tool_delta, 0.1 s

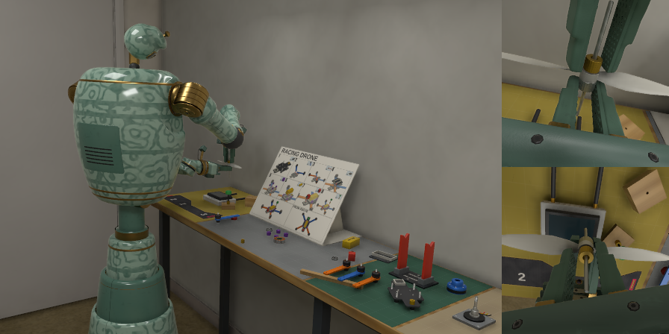R -87 434 2328, 0 100 0, 83 0 -56, 24. L -91 472 2324, 81 11 57, 58 0 -82, 16. Base. Camera 1483, 1 20 98, 100 -3 0

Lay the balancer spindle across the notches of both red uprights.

R501500499500500449500 L500500500500500500484 B500500500
